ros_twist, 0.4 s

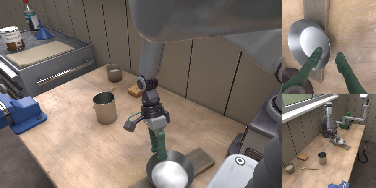R 260 204 59, -35 17 -92, 83 -41 -38, 34. Camera 16 519 558, 57 -58 -58, -73 -68 -3

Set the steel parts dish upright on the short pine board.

twist: {linear: {x: 0.063, y: -0.029, z: 0.169}, angular: {x: 0.00, y: 0.00, z: 0.00}}
gripper: {position: 0.034}
